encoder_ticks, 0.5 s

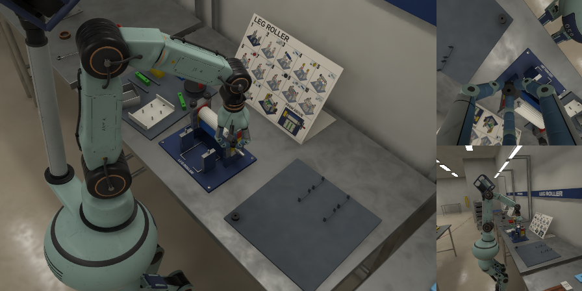R joints 20 -4 120 3 55 -125, 325 -117 1057, 1 -1 -100, -23 97 -1, 20, tips 0 -18 146, 15 9 146, -16 9 146. Torso joints 257. Base. Camera -294 -781 2076, 43 50 -75, 76 -65 0
2273,1999,3417,2083,2675,629,20,0,-18,146,15,9,146,-16,9,146,257,0,0,2048

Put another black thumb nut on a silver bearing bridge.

2173,1997,3373,2064,2719,272,5,0,-9,142,6,1,141,-7,3,142,257,0,0,2048
